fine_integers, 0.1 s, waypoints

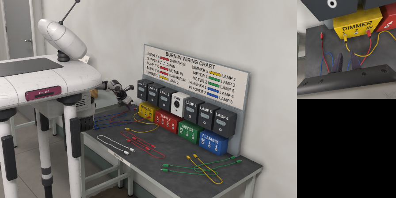R 794 330 83, 58 3 -81, 4 -100 0, 24. Camera -460 -1277 922, 62 70 -35, 76 -65 4
79414,32962,8337,-29756,-613,-9513,2374

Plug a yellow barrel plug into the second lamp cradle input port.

75570,32289,9337,-28990,-3522,-9261,2374
